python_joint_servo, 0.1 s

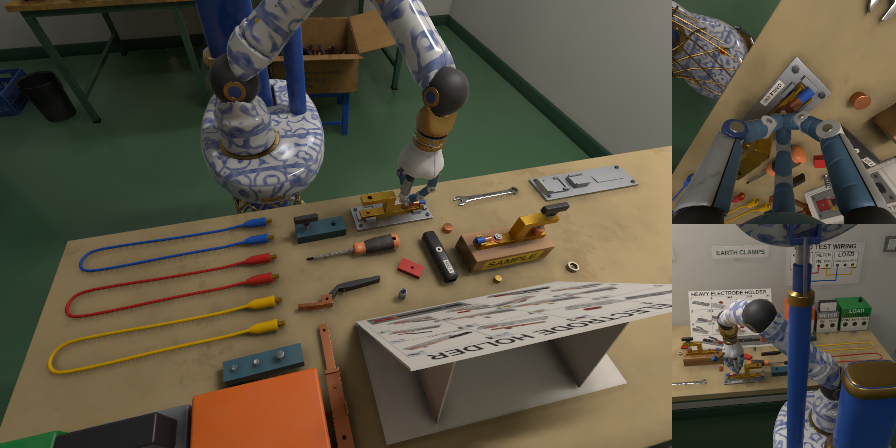R joints -88 41 -53 101 33 59 11, 362 341 53, 1 -7 -100, 98 20 -1, 0, tips 0 -8 145, 6 2 144, -5 2 144. Torso joints 449. Base. Camera 812 68 583, -61 14 -78, 22 98 1
arm.servo_j([-1.541, 0.709, -0.927, 1.763, 0.582, 1.032, 0.199])
arm.gripper.move(0.000)
arm.move_thumb(0.000, -0.008, 0.145)
arm.move_index(0.006, 0.002, 0.144)
arm.move_middle(-0.005, 0.002, 0.144)
torso.move(0.449)
base.move(0.000, 0.000, 0.000)

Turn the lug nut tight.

arm.servo_j([-1.467, 0.649, -0.818, 1.764, 0.498, 1.006, -0.268])
arm.gripper.move(0.004)
arm.move_thumb(0.000, 0.005, 0.137)
arm.move_index(-0.011, -0.006, 0.132)
arm.move_middle(0.012, -0.007, 0.132)
